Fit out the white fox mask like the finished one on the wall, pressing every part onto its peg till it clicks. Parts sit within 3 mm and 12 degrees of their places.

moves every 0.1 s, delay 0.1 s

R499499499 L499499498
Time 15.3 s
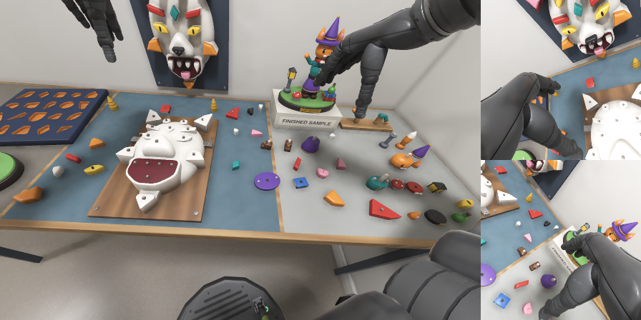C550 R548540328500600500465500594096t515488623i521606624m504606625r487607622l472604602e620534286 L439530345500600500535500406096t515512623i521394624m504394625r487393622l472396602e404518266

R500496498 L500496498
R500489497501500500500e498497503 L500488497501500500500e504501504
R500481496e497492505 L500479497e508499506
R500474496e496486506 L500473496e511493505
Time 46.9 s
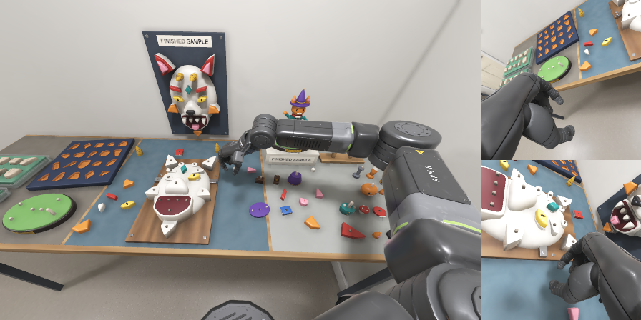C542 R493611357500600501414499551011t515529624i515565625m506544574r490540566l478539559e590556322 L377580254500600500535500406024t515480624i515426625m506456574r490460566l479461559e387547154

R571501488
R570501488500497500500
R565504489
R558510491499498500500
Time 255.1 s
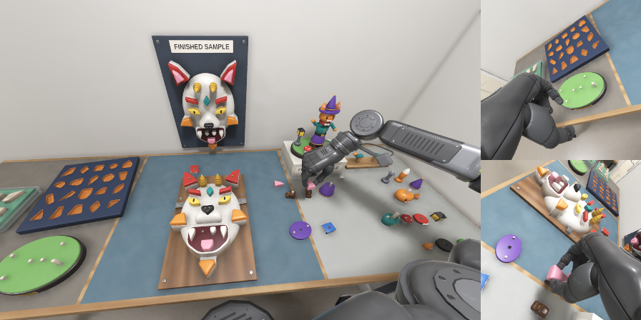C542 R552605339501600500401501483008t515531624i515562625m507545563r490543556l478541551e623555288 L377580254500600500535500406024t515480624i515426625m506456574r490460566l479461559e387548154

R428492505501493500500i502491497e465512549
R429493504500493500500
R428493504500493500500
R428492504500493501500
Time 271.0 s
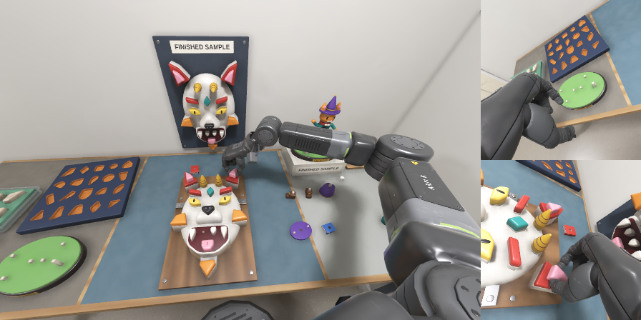C542 R493615360499600500405499532008t515531624i515562625m507545563r490543556l478542551e588564323 L377580254500600500535500406024t515480624i515426625m506456574r490460566l479461559e387548154

R501505500
R501505500
hold
hold
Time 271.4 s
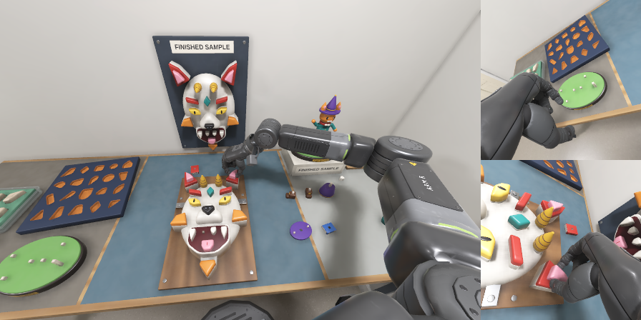C542 R493617359499600500405499532008t515531624i515562625m507545563r490543556l478542551e588565323 L377580254500600500535500406024t515480624i515426625m506456574r490460566l479461559e387548154

hold
Rt501505499i501495499
R500499501t500499500i500499500
Ri500501500
Rt500498500i500502500
Rt500498500i500502500
Rt500498500i500503500
Rt500496500i500505500m500498503r500500503l501498502
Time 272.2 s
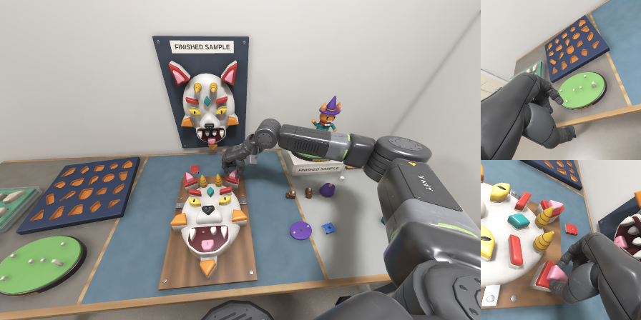C542 R493617360499600500405499532012t515528624i515565626m507545563r490543556l478542551e588565323 L377580254500600500535500406024t515480624i515426625m506456574r490460566l479461559e387548154

Rt500496500m500497505r500499504l501498503
Rm500499509r500497504l501498506
Rm500500506r500498505l500499505
Rm500501506r499500504l500499503
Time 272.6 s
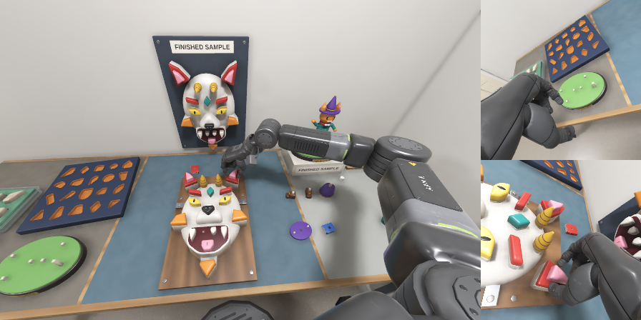C542 R493617360499600500405499532017t515524624i515569626m507543570r491540560l479539555e588565323 L377580254500600500535500406024t515480624i515426625m506456574r490460566l479461559e387548154

R501499500m500500502r500500504l500500502
R501495500m500500502r500500502l500500502
R501491500t500503500i499497500m499501501r500500502
R499488501t500505500i499494500
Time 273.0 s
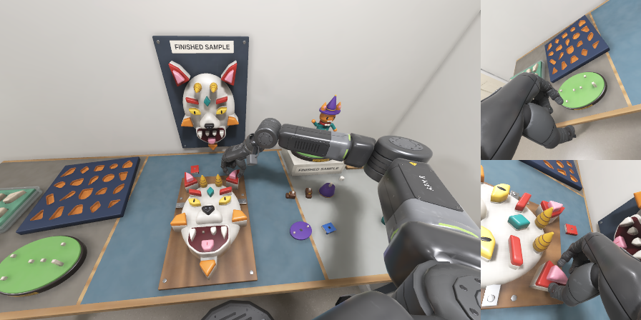C542 R493616359499600500405499532017t515524624i515570626m507543573r490540565l479539559e588565323 L377580254500600500535500406024t515480624i515426625m506456574r490460566l479461559e387548154

R499489501i500494500r500500501
R498492502t500504500i500493500
R498496502500500499500t500504500i501493500
Rt500504500i501494500
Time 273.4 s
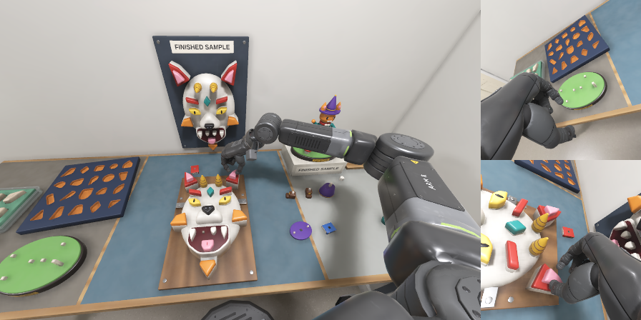C542 R492613360499600500405499532009t515529624i515563626m506544574r490540566l478539559e587564323 L377580254500600500535500406024t515480624i515426625m506456574r490460566l479461559e387548154

Rt500504500i501493500
R501501500t500504500i501494500
R501502500t500504500i501493499
R501503500t500504500
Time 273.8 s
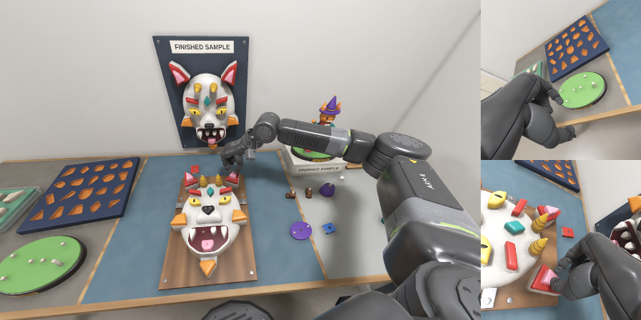C542 R492613360500600500405500532000t515534624i516555626m506544574r490540566l478539559e587563324 L377580254500600500535500406024t515480624i515426625m506456574r490460566l479461559e387548154

R500504501t500504500
R500506501t500505500i500499500
R500508501t500505500
R501510500t500503499i500498500
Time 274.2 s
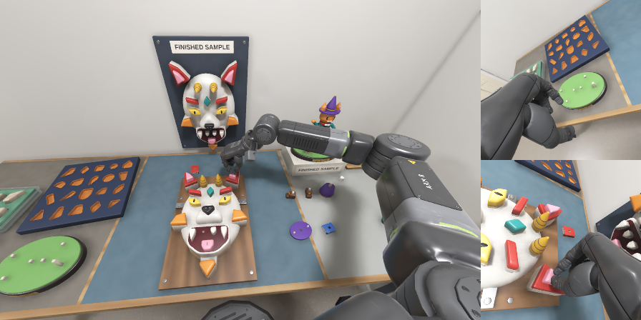C542 R492614360500600500405500532000t515537625i517551625m506544574r490540566l478539559e586564324 L377580254500600500535500406024t515480624i515426625m506456574r490460566l479461559e387548154

R501513500t501508497i501494498m501500498r500500498l501500499
R501516501m501500497r500500497l501500497
R501518501
R501518500m500500497r500500497
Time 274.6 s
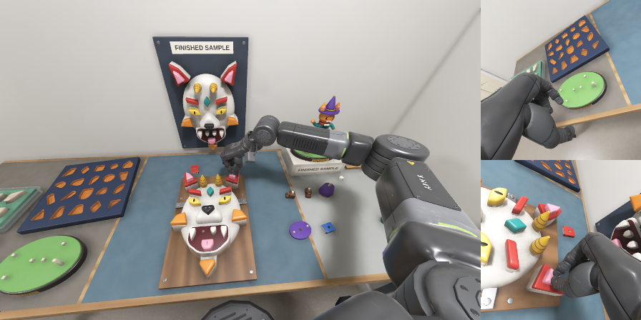C542 R491615361499600501405499532000t515536625i517549625m507544572r490540564l479539557e586565324 L377580254500600500535500406024t515480624i515426625m506456574r490460566l479461559e387548155

Rm500500497r500500497l500501498
hold
Rm500500497r500501498l500501498
hold
R505509500t501508498i500499499m500500499e505498498
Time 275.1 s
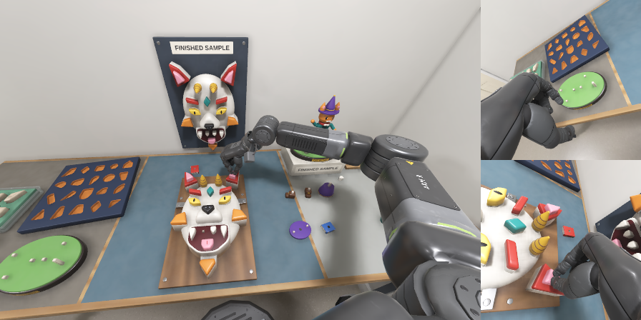C542 R491615361500600501405499532000t514535625i517548625m507544568r490540560l479540555e586565325 L377580254500600500535500406024t515480624i515426625m506456574r490460566l479461559e386548156

R509494500t501501499i499507501m500500503r500500502l500500502
R521486500501500499500t501493500i498515501m500500506r499500504
R536486500504500499500t500489500i498520501m500500506l501498503
R550493500506500499500i499514499m500500504r500501503l501498503
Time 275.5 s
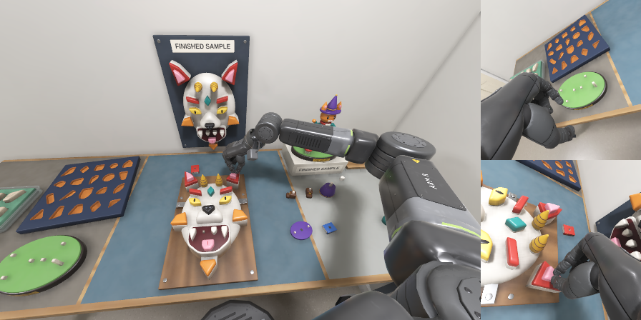C543 R495612360501600500405501532000t515535624i516553626m507544570r490541562l479540556e590562322 L377580254500600500535500406024t515480624i515426625m506456574r490460566l479461559e387547154

R558498499507500498500r500500502l500499503
R562499500509500497500r500500502
R564500501510500496500
R566501501510500496500r500499501
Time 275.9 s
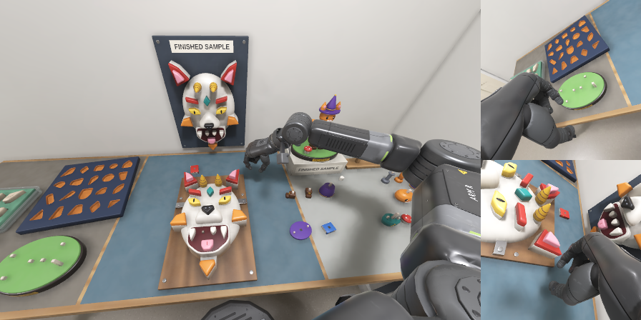C542 R516610360503599511405500532014t515527624i515567625m507544574r490541565l479539559e605560311 L377580254500600500535500406024t515480624i515426625m506456574r490460566l479461559e387548154

R565501500509500497500
R566501501510500496500
R567500502510500496500
R566500502510500496500
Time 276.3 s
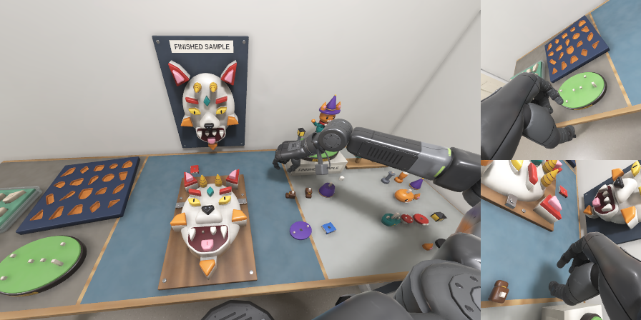C542 R542611361508597525405500532014t515526624i515567625m507544574r490540566l478539559e620556293 L377580254500600500535500406024t515480624i515426625m506456574r490460566l479461559e387548154

R566501503509500496500
R565502504510500496500e514490461
R565501507510500496500e511495464
R565501509510501496500e508497469
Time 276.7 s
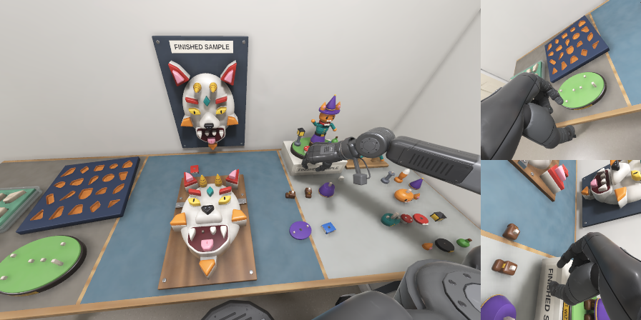C542 R569611362513592538405500532014t515526624i515567625m507544574r490540566l478539559e627551276 L377580254500600500535500406024t515480624i515426625m506456574r490460566l479461559e387548154

R564501511510500496500
R559506512509500497500
R550512513507500497500
R537520511505500497500
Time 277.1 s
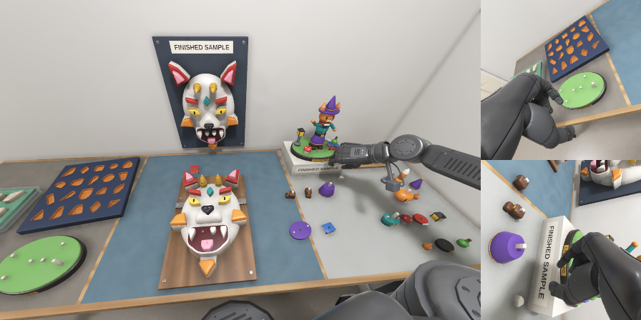C542 R594612367517585550406499533014t515526624i515567625m507544574r490540566l478539559e630551266 L377580254500600500535500406024t515480624i515426625m506456574r490460566l479461559e386548155

R523526508
R511523504502500499500
R504513501
hold
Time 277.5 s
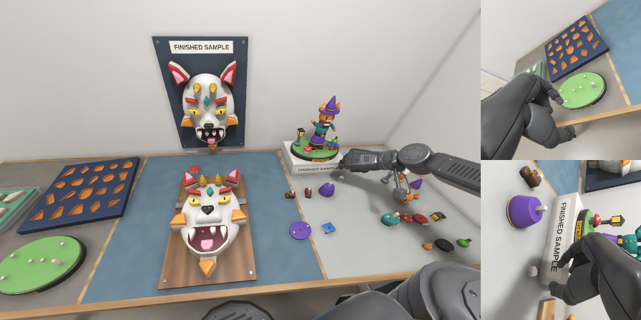C542 R606620370519582554406500533014t515526624i515567625m507544574r490540566l478539559e629553267 L377580254500600500535500406024t515480624i515426625m506456574r490460566l479461559e386548154

hold
hold
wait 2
R498500501
hold
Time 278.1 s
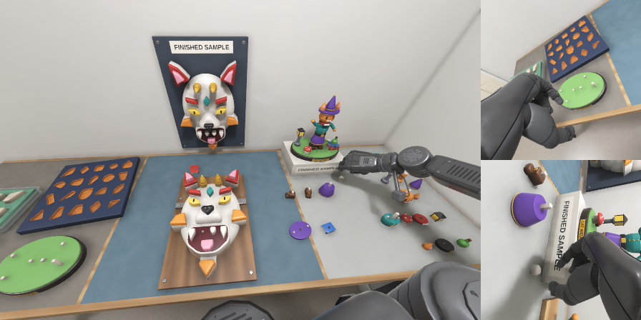C542 R606621370519582554406500533014t515526624i515567625m507544574r490540566l478539559e629553267 L377580254500600500535500406024t515480624i515426625m506456574r490460566l479461559e386548155

R498499501
hold
hold
hold
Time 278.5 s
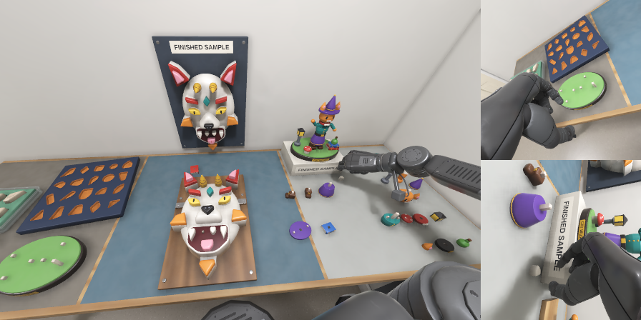C542 R606621370519582554406500533014t515526624i515567625m507544574r490540566l478539559e629553267 L377580254500600500535500406024t515480624i515426625m506456574r490460566l479461559e386548155

R499510501500499500500
R499520501
R499524501
R500520501
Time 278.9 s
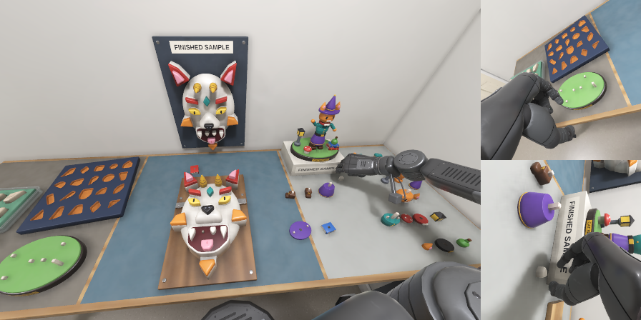C542 R605626370518582554405500532014t515526624i515567625m507544574r490540566l478539559e629553269 L377580254500600500535500406024t515480624i515426625m506456574r490460566l479461559e386548155

R500516500
R499511500
R499506501
R500502501
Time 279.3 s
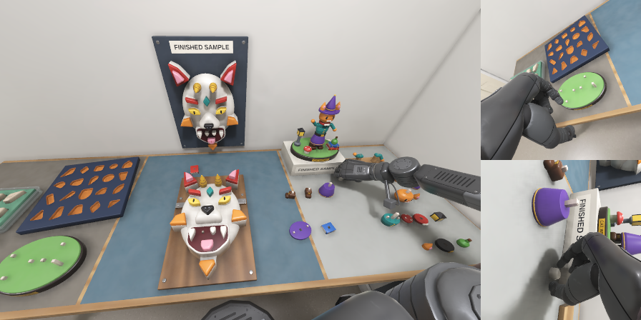C542 R605632370518582555405500532014t515526624i515567625m507544574r490540566l478539559e629555271 L377580254500600500535500406024t515480624i515426625m506456574r490460566l479461559e386548154

hold
Rt500502500i499499500
Rt500504500i500493500
Rt500504500i500491500
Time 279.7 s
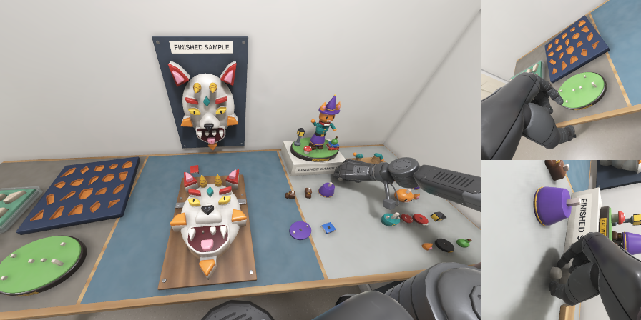C542 R606632370518582555405500532013t515527624i515566625m507544574r490540566l478539559e628555272 L377580254500600500535500406024t515480624i515426625m506456574r490460566l479461559e386548154

Rt500504500i500496500
Rt500504500i500496500
Rt500502499i500498499
Rt501505499i501493498m500500498r500501498l501501498
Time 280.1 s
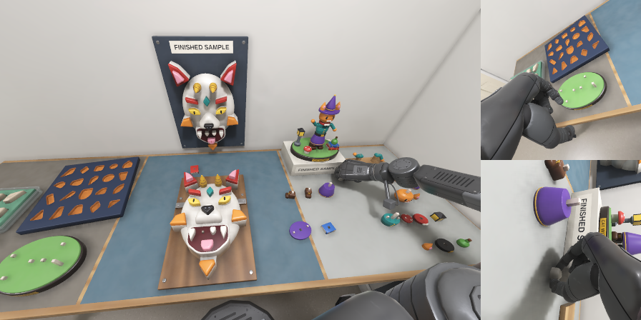C542 R606632370518582555405500532007t515531624i515561626m507544574r490540566l478539559e628555272 L377580254500600500535500406024t515480624i515426625m506456574r490460566l479461559e386548155

Rt501507498i502491497m500500497r500500497
Rt501508498i501492498m500500497r500500497l501500497
Rm500500497r500500497l500500498
Rt501508498m500500497r500500497l500500498
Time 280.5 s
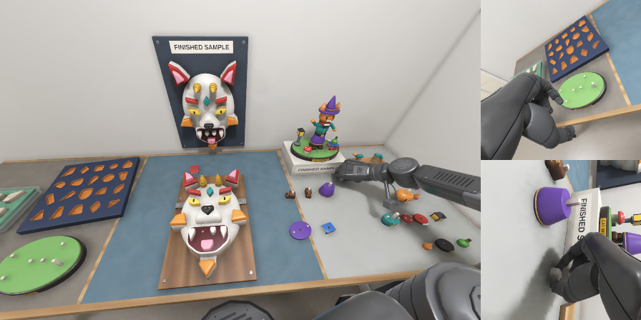C542 R606632370518582555405500532006t515531624i516559625m507544571r490540563l479539557e628555272 L377580254500600500535500406024t515480624i515426625m506456574r490460566l479461559e386548154

Rm500500497r500500497l500500498
Rm500500497r500500497l501501498
hold
R499492500m500500497r500501497l500501498
R499479500
R498465500500498500500m500500497l500500498
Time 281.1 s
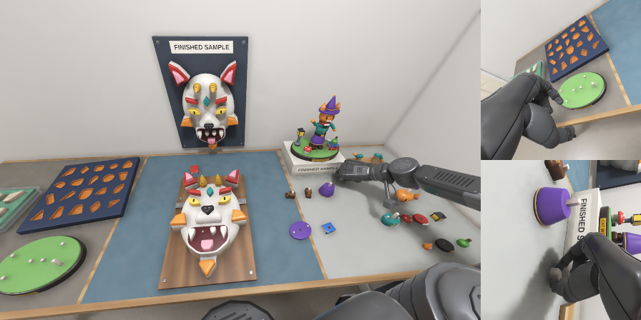C542 R606632370518582555405500532006t515531624i516559625m507544567r490540559l479541553e629555271 L377580254500600500535500406024t515480624i515426625m506456574r490460566l479461559e386548154

R495454499499494500500
R483455492499490500500m500501498r499501499l500501499
R464464483500486500500
R447478474500483500500
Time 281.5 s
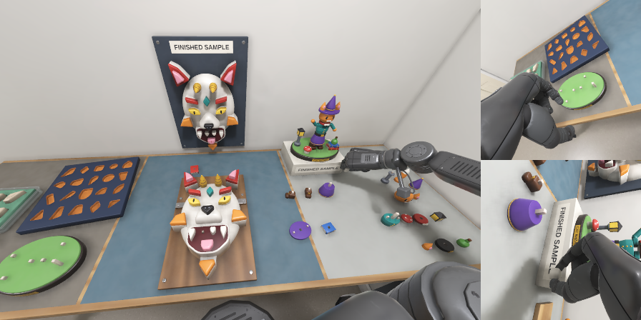C542 R603616369514582555403500526006t515531624i516559625m507545564r490541557l479541552e630552266 L377580254500600500535500406024t515480624i515426625m506456574r490460566l479461559e386548155

R438488470500481500500r500501499
R437495469500480500500
R435497469500480500500
R436497470500480500500
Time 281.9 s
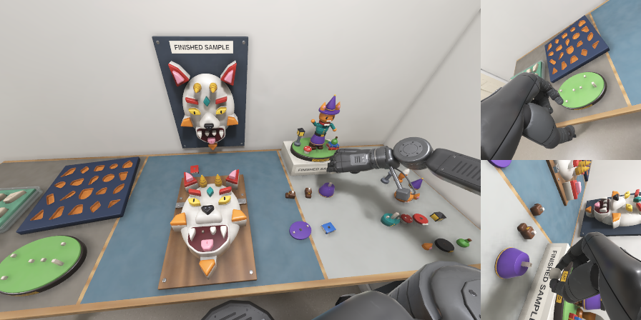C542 R581610357501582558400500501006t515531624i516559625m507545563r490542556l478542551e630551263 L377580254500600500535500406024t515480624i515426625m506456574r490460566l479461559e386548155

R436497470499480500500
R436497470499480501500e498505517
R437497470499481501500
R437497470500481501500
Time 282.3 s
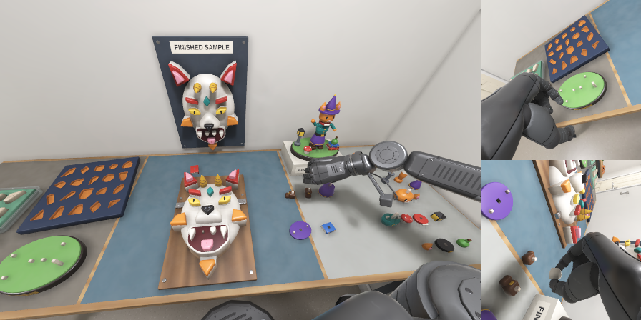C542 R554609344485582555403500474006t515531624i516559625m507545563r490542556l478542551e629552268 L377580254500600500535500406024t515480624i515426625m506456574r490460566l479461559e386548155

R437497470500480500500
R436497470500480500500
R436497470499480500500
R436497470499480500500
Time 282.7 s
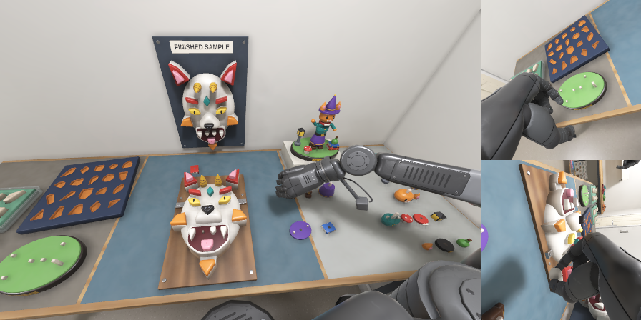C542 R529607332471582550414501449006t515531624i516559625m507545563r490542556l478542551e625554282 L377580254500600500535500406024t515480624i515426625m506456574r490460566l479461559e387548155

R437496471500481501500e466507555
R437496471500481501500e460506556
R437496470500481501500e452504556
R440498471500482500500e447506552
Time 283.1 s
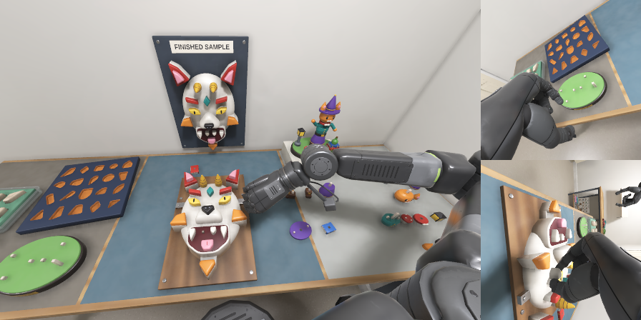C542 R503606319459582540430500428006t515531624i516559625m507545563r490542556l478542551e613557303 L377580254500600500535500406024t515480624i515426625m506456574r490460566l479461559e387548154

R445497475500486500500e446503544
R453497478500490500500e450500535
R461498482500494501500
R473498487500497501500
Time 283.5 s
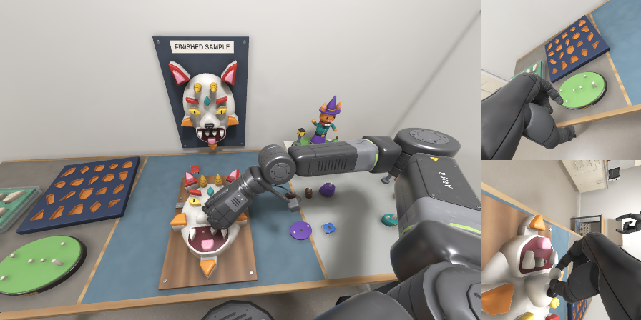C542 R481605308452582531446501416006t515531624i516559625m507545563r490542556l478542551e591558322 L377580254500600500535500406024t515480624i515426625m506456574r490460566l479461559e387548154

R487499494
R497499499
hold
hold
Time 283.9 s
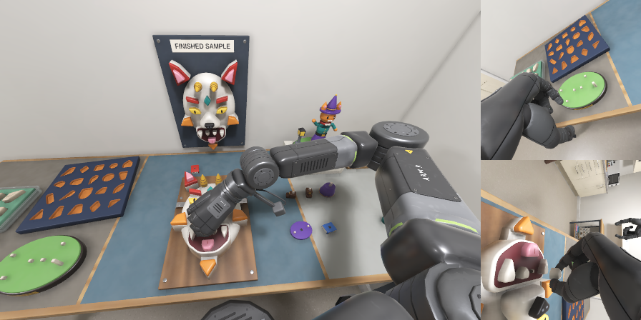C542 R474605304451582530449501414006t515531624i516559625m507545563r490542556l478542551e583558326 L377580254500600500535500406024t515480624i515426625m506456574r490460566l479461559e387548154

hold
hold
R502500501
hold
hold
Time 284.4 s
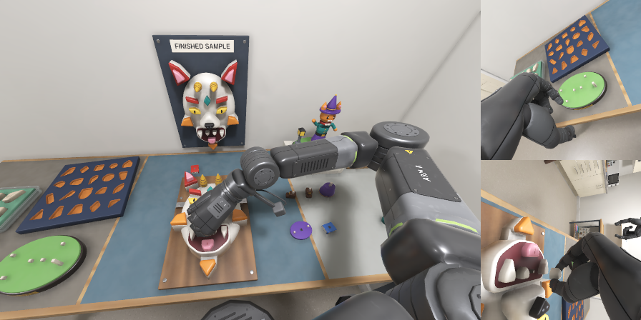C542 R474605304451582530449500414006t515531624i516559625m507545563r490542556l478542551e583558326 L377580254500600500535500406024t515480624i515426625m506456574r490460566l479461559e387548154

hold
R501509501499502500500
R501518501498504501500
R502521501
R502517501
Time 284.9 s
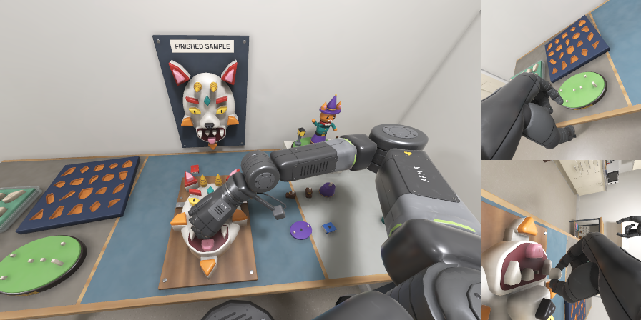C542 R474608304451582530446499416006t515531624i516559625m507545563r490542556l478542551e584560326 L377580254500600500535500406024t515480624i515426625m506456574r490460566l479461559e387548154

R501512502
R500508501
R500505501
R501504501
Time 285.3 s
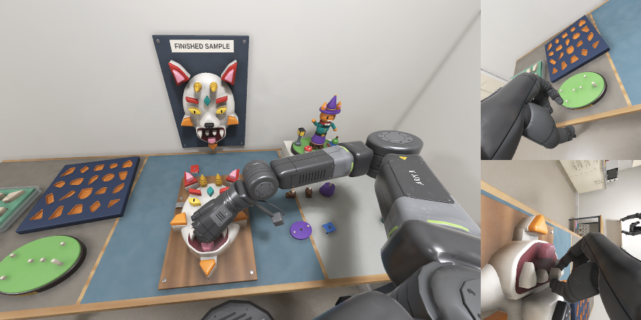C542 R474614304451582530446498416006t515531624i516559625m507545563r490542556l478542551e584563325 L377580253500600500535500406024t515480624i515426625m506456574r490460566l479461559e387548154

R501505501
R501505501
hold
R501501501
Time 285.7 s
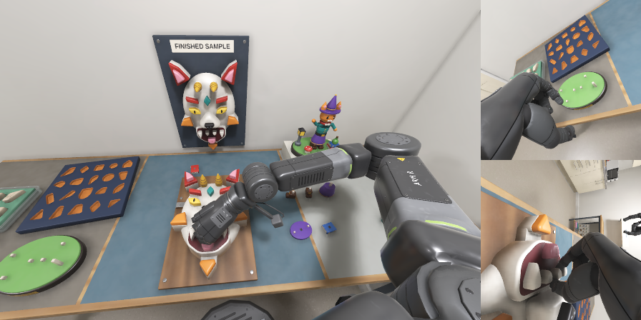C542 R474616304451582530446498416006t515531624i516559625m507545563r490542556l478542551e584564325 L377580254500600500535500406024t515480624i515426625m506456574r490460566l479461559e387548154

hold
hold
R501499501t501504499i501496499
Rt501500500i500499500
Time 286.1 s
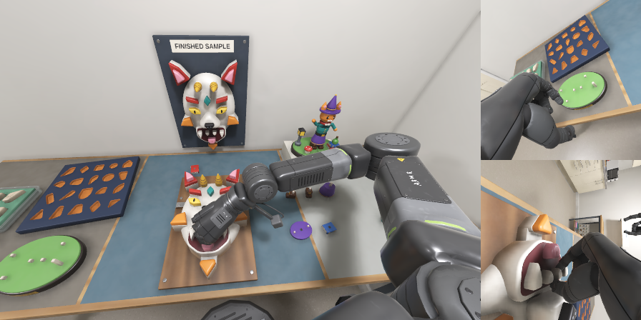C542 R474616304451582530446498416006t514531624i516559625m507545563r490542556l478542551e584564325 L377580254500600500535500406024t515480624i515426625m506456574r490460566l479461559e387548154

Rt500499500i500501500
R501499501t500498500i500502500
Rt500498500i500502500
Rt500497500i500503500
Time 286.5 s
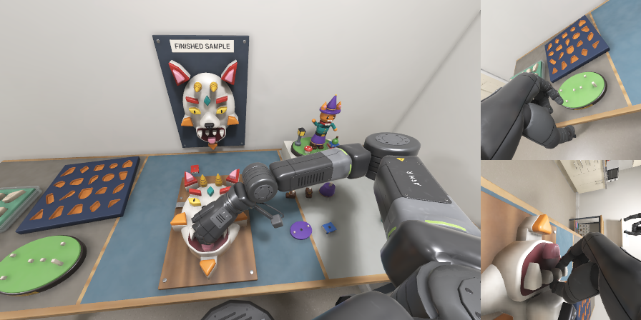C542 R474616304451582530446498416009t515530624i516561626m507545563r490542556l478542551e584564325 L377580253500600500535500406024t515480624i515426625m506456574r490460566l479461559e387548154

Ri499505500m500500502r500499501l500499501
Rt500499500m500501504r500497503l500500503
Rm500499505r500498506l501498505
R501499501m499498507l500499503
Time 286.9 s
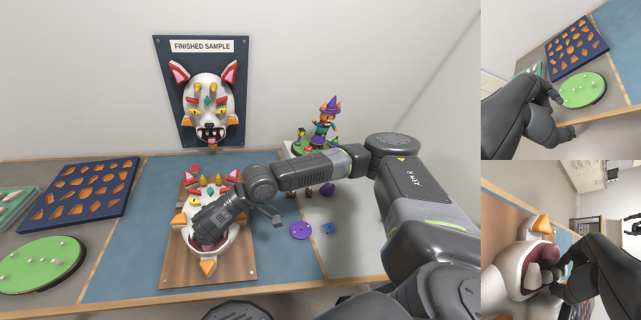C542 R474616304451582530446498416014t514527624i515566626m507545565r490541557l478541552e584564325 L377580253500600500535500406024t515480624i515426625m506456574r490460566l479461559e387548154

R501495501m499498506r500500503l501498504
R500490501500500499500t501503500i501495499m499499506r500500505l501499504
R499487501497500494500t501505500i501493499
R498488501493500489500i500494500l500500502e482484509
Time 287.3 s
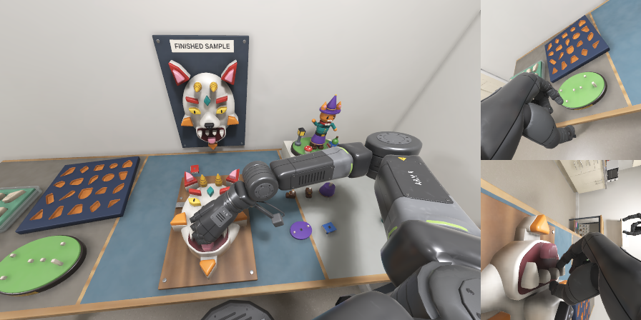C542 R474614304451582530446499416012t515528624i515566626m506543572r490540563l479539558e584563325 L377580253500600500535500406024t515480624i515426625m506456574r490460566l479461559e387548154

R497491502491500486500t500504500i500496500
R497495502490500485500t500503500i500496500
R497498502490500484500t500503500i501495500
R497499502490500485500t500504500
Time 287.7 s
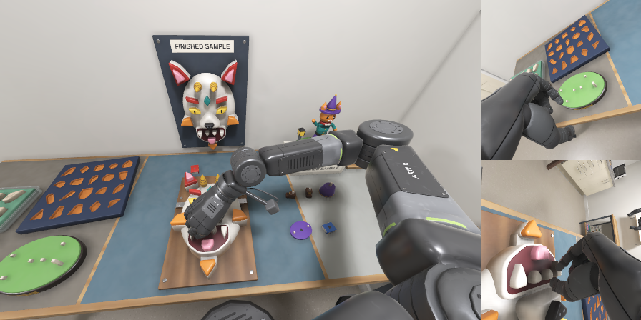C542 R474611304467592521445499416003t515533624i516559625m506543574r490540566l479539560e576558329 L377580254500600500535500406024t515480624i515426625m506456574r490460566l479461559e387548154

R497499502491500485500t500504500i501495500
R498500502491500485500t499504500i500495500
R497501502491500485500t499504500i500495500
R497502501491500487500t500504500
